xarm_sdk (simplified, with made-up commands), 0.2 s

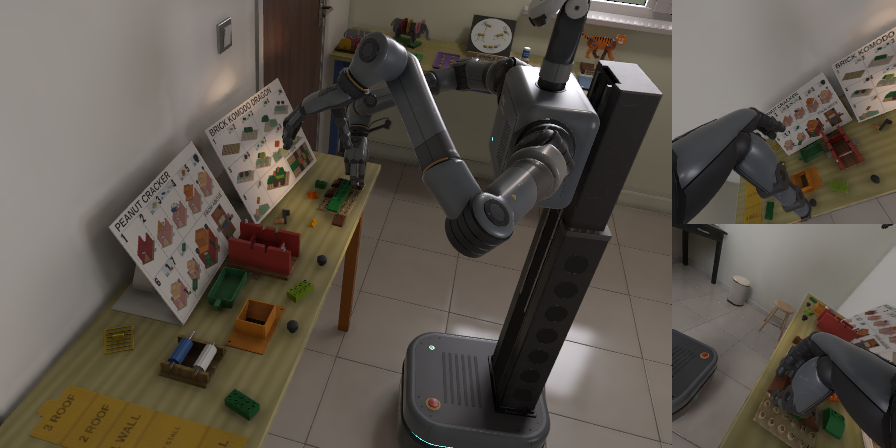R 462 -236 42, -12 13 -98, 12 99 12, 22, tips 17 27 123, 25 63 124, 6 68 125, -14 43 56. L 543 246 423, 0 0 -100, -100 0 0, 96, tips 17 13 122, 29 -106 123, 6 -107 125, -18 -107 121. Camera 424 1286 977, 5 -81 -59, -99 -12 7
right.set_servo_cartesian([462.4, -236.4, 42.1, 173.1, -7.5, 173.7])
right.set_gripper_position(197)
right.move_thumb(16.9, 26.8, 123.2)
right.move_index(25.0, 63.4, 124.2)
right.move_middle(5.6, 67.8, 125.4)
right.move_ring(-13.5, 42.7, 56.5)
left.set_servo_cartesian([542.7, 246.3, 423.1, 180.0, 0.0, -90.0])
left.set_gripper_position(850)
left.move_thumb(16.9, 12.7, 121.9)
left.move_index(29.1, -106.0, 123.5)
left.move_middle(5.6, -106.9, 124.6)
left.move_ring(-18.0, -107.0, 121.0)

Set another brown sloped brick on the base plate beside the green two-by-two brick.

right.set_servo_cartesian([462.6, -236.4, 33.9, 173.2, -7.5, 173.7])
right.set_gripper_position(65)
right.move_thumb(18.4, 52.9, 114.2)
right.move_index(24.0, 53.6, 121.2)
right.move_middle(5.6, 48.9, 116.5)
right.move_ring(-13.4, 42.8, 56.4)
